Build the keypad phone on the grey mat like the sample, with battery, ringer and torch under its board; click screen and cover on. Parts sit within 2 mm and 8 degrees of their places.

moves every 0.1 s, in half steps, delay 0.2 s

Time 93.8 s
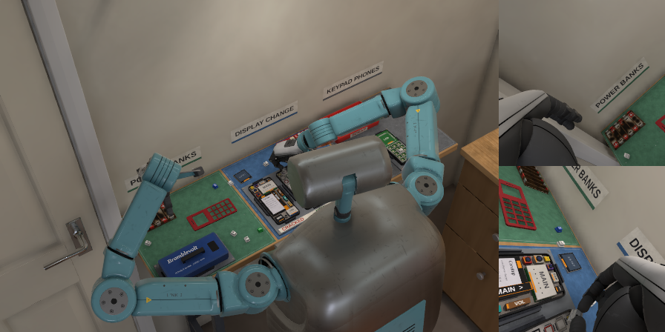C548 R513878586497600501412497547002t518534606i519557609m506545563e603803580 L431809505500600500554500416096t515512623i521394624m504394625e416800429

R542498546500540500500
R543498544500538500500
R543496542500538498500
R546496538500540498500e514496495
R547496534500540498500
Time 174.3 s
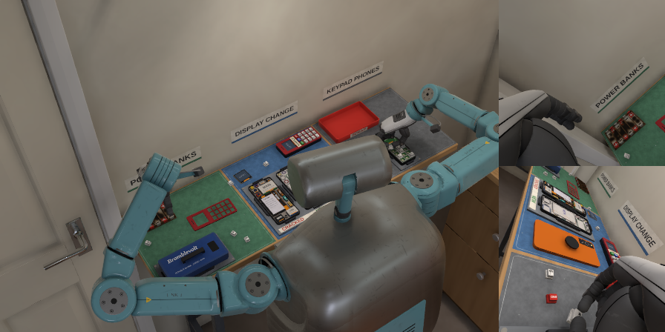C548 R595877606497600497400497501002t517534606i519557608m507544563e653816549 L431809505500600500554500416096t515512623i521394624m504394625e416800429

R522498487500460500500
R520500486500462500500
R517504488500466498500
R515508491500472498500
R510510494500480500500
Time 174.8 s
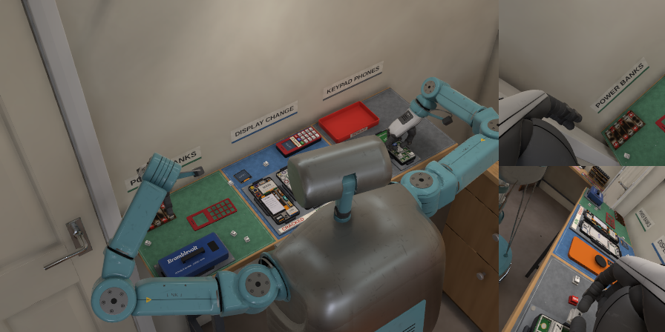C548 R601877603499600497406498465002t517534606i519557608m507544563e650816553 L431809505500600500554500416096t515512623i521394624m504394625e416800429

R505512497498488500500
R502510499
R500506498
hold
hold
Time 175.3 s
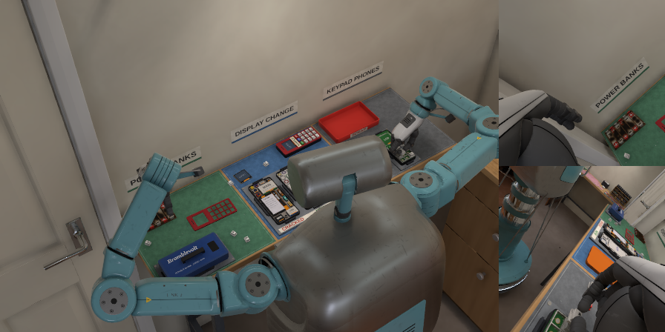C548 R603879601500600496413498450002t517534606i519557608m507544563e648817555 L431809505500600500554500416096t515512623i521394624m504394625e416800429

hold
R500502500t502506497m500501499
R502506499500502500500
R503510497500506502500
R503514495500508502500
R503516495500506502500
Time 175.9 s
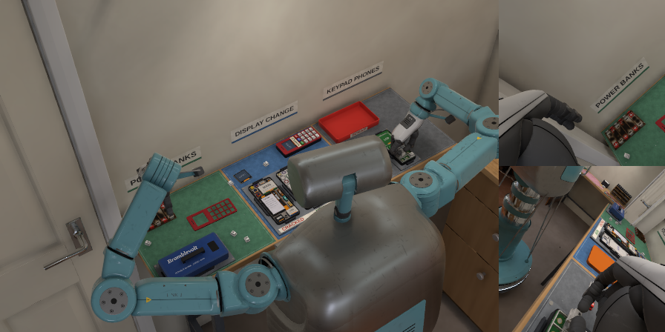C548 R603880601500600496413498451002t518534606i519557608m507545563e648817555 L431809505500600500554500416096t515512623i521394624m504394625e416800429

R503514495498504501500
R503512497
R500510500500502500500
R500508500
R500506500
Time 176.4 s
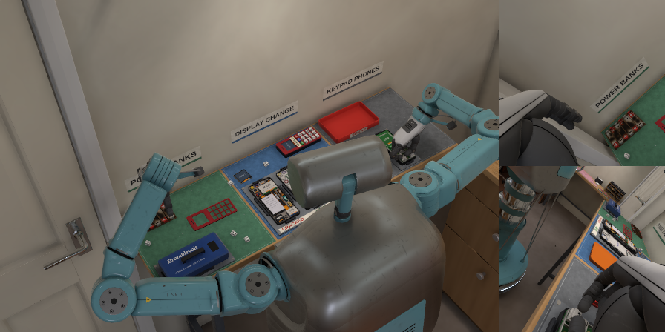C548 R604884600498600495411496455002t519534606i519557608m507545562e649817554 L431809505500600500554500416096t515512623i521394624m504394625e416800429

hold
hold
hold
R500500500
R500498500503500503500
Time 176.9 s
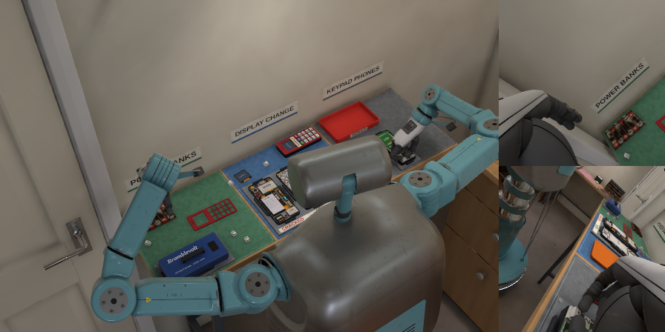C548 R604885600498600495410496456002t519534606i519557608m507545562e649817554 L431809505500600500554500416096t515512623i521394624m504394625e416800429

R500496500511500507500
R502494499518500511500
R502494499520502511500
R500496500514502510500
R500498502507500506500
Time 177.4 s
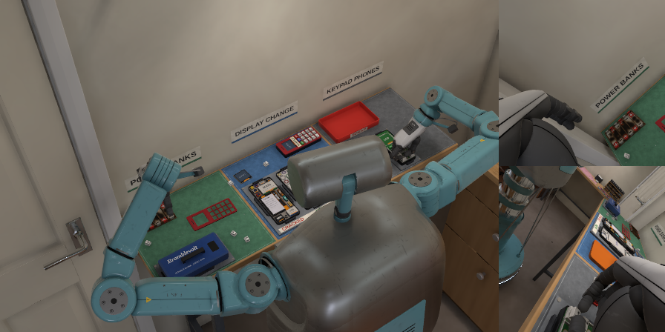C548 R604884600494600502411496455002t519534606i519557608m507545562e652816551 L431809505500600500554500416096t515512623i521394624m504394625e416800429

hold
R500500500
hold
R500500500502500500500
R500500500506500501500
R498500500507498504500
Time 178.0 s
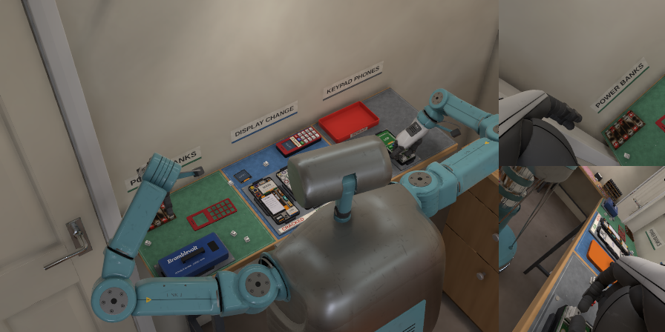C548 R604884600489599509411494455002t519534606i519557608m507545562e654816548 L431809505500600500554500416096t515512623i521394624m504394625e416800429

R498502500509498504500
R499504498511498505500
R500504498507498504500
R500506500
hold
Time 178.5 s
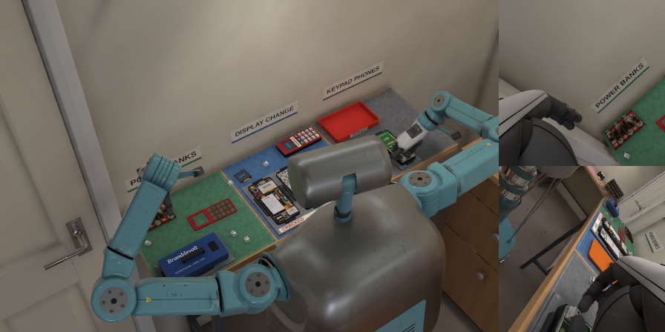C548 R603884601486598516411495454002t519534606i519557608m507545562e655815546 L431809505500600500554500416096t515512623i521394624m504394625e416800429

R500504500
hold
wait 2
Rt500505497
hold
hold
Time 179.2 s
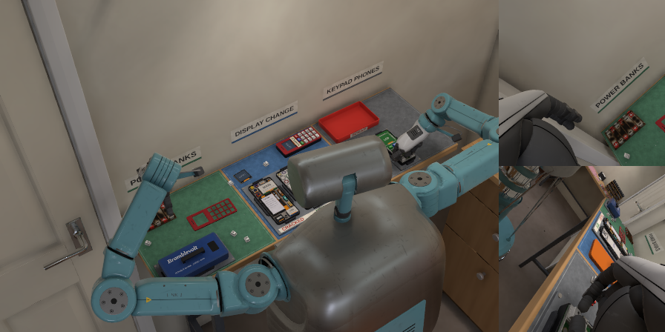C548 R603885600485597517412495453002t519534606i519557608m507545562e655815546 L431809505500600500554500416096t515512623i521394624m504394625e416800429

Rt500504498i501496498
Rt500501499i500499499
Rt500499500i500501500
Rt500498500i500502500
Rt500497500i500503500
